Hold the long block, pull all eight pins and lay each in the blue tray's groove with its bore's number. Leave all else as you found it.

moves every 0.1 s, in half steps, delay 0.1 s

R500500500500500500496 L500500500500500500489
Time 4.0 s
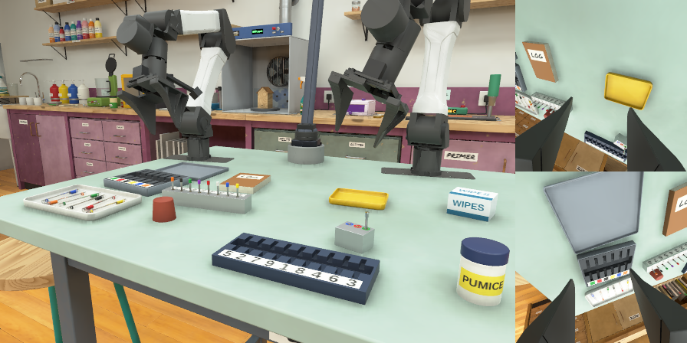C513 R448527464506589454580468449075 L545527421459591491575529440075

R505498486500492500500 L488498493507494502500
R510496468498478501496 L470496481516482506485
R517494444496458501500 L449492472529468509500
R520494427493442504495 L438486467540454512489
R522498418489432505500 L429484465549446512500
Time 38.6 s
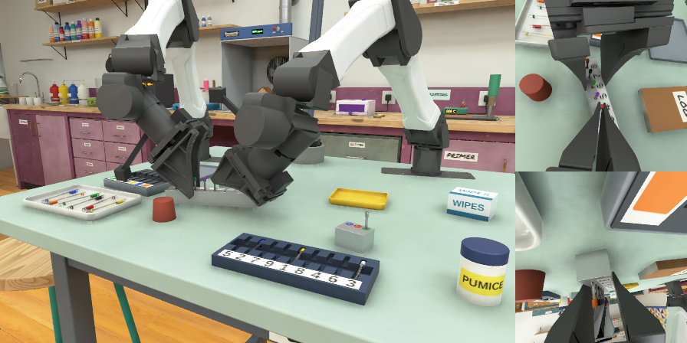C513 R472549411572568486526493596029 L480541409440570538562510578003

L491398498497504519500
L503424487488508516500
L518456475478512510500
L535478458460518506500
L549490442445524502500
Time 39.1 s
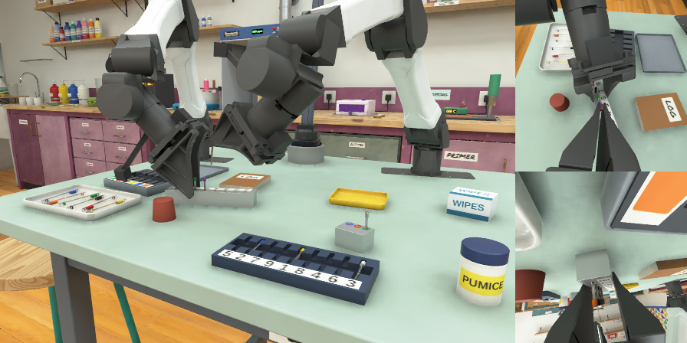C513 R472549411572568486526493596029 L480525406435568534563523574003

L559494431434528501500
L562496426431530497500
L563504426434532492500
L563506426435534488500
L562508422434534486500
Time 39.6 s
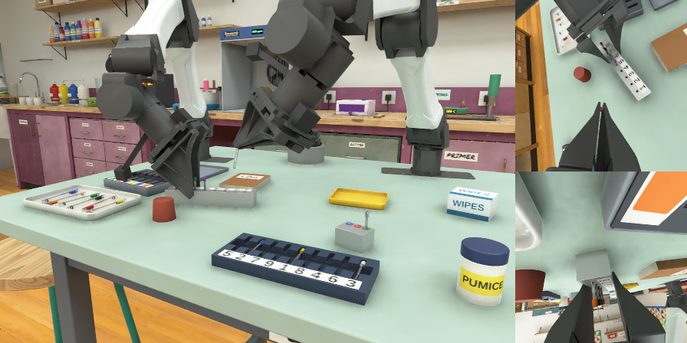C513 R472549411572568486526493596029 L493526391442580511577550540003

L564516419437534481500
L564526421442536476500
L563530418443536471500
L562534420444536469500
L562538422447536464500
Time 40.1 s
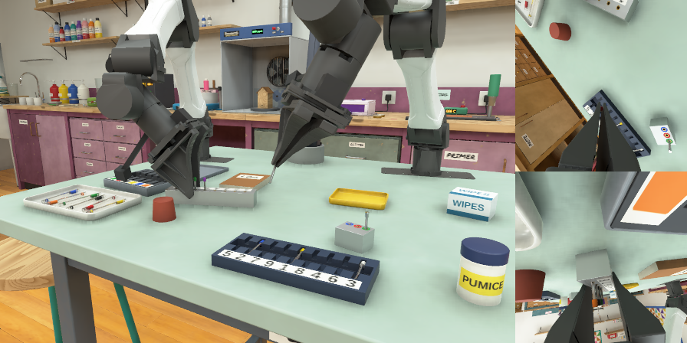C513 R472549411572568486526493596029 L508530373455588485589544490003

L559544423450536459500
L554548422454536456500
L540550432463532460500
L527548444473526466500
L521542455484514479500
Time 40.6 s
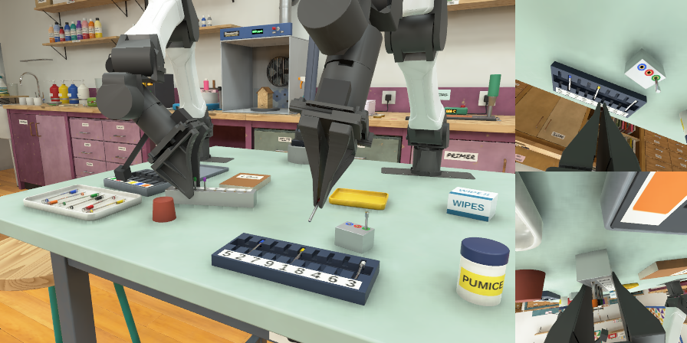C513 R472549411572568486526493596029 L519539356473588460588505453003

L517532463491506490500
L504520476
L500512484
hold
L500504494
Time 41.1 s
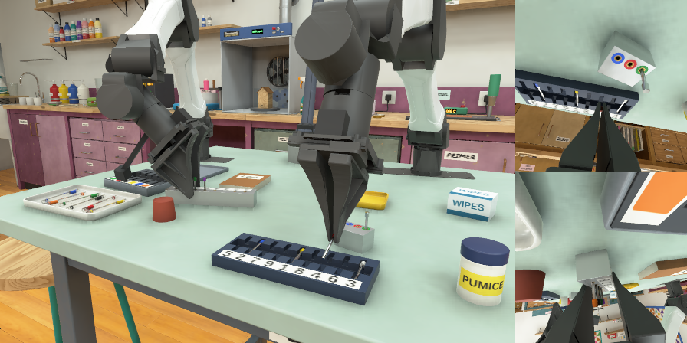C513 R472549411572568486526493596029 L522545349479587455585493447003

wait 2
L499512496
L493520498501502498500
L498522494501500498500
L500520492
L498510492500500500500
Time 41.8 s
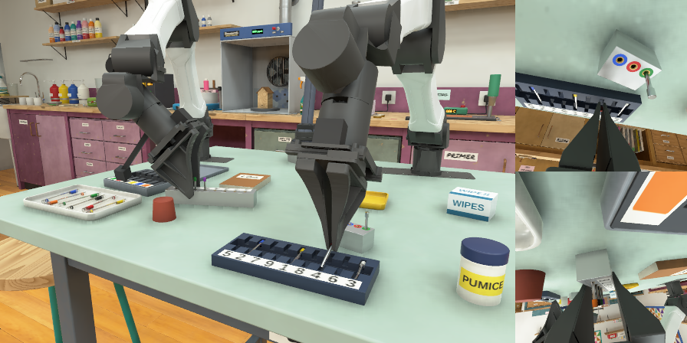C513 R472549411572568486526493596029 L522548348479587455585493447003

L494506493
L497506495
hold
hold
L499506498500500500510
L499506498500500500509
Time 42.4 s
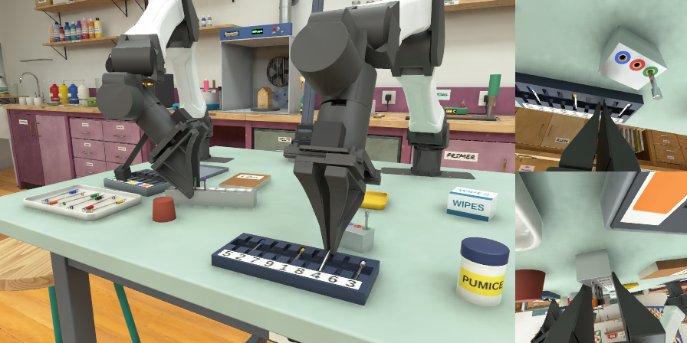C513 R472549411572568486526493596029 L521548347479587455585493447003

hold
hold
L502504501502500499508
L497488511502500501500
L490470525506498507500
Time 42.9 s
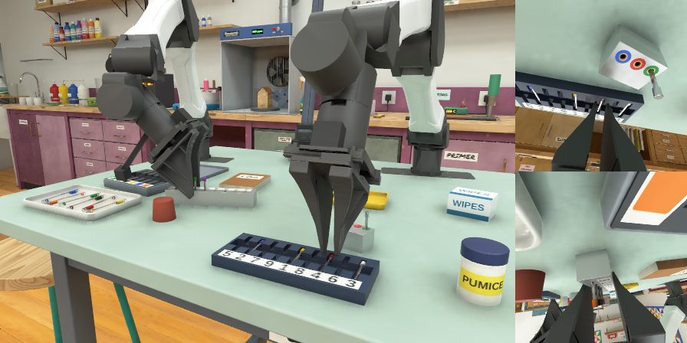C513 R472549411572568486526493596029 L521548347479587455585493447020

L486452543520484522500
L476440560536470536500
L456442577546462542500
L444452587552460540500
L446468588557460535500
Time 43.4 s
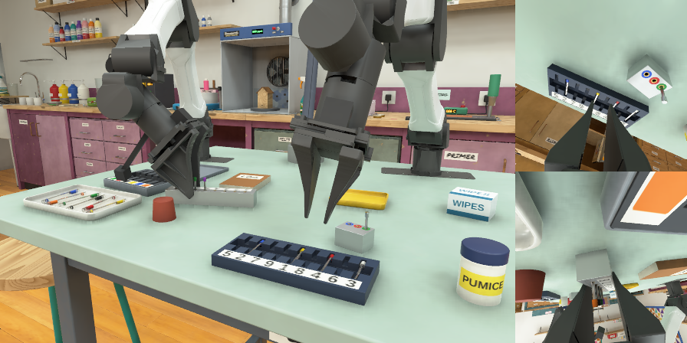C513 R472549411572568486526493596029 L516540358469590469591518462020

L448482588561458530500
L446484586564458523500
L444486589565458518500
L442492587567460512500
L440502586568460507500
